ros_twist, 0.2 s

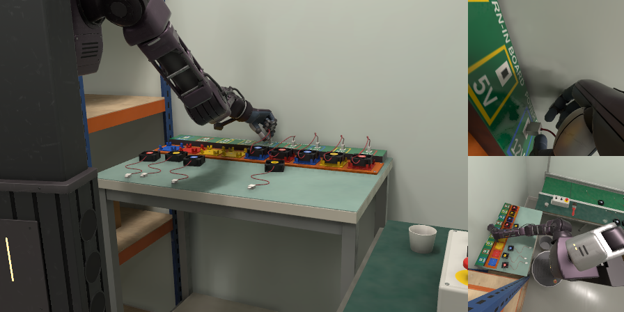R 597 -365 41, -4 -63 -77, 96 -24 15, 11, tips 14 22 91, 15 54 91, 6 37 58, -8 34 52, -18 34 47. Base. Camera -884 -584 379, 94 22 -25, 22 -98 -3

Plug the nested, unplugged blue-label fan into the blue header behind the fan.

twist: {linear: {x: -0.001, y: 0.000, z: 0.003}, angular: {x: 0.00, y: 0.00, z: 0.00}}
gripper: {position: 0.009}
thumb: {thumb_x: 0.000, thumb_y: 0.000, thumb_z: 0.000}
index: {index_x: 0.000, index_y: 0.000, index_z: 0.000}
middle: {middle_x: 0.000, middle_y: -0.003, middle_z: 0.007}
ring: {ring_x: 0.000, ring_y: 0.001, ring_z: 0.008}
little: {little_x: 0.000, little_y: 0.000, little_z: 0.000}
cmd_vel: {linear: {x: 0.000, y: 0.000}, angular: {z: 0.00}}
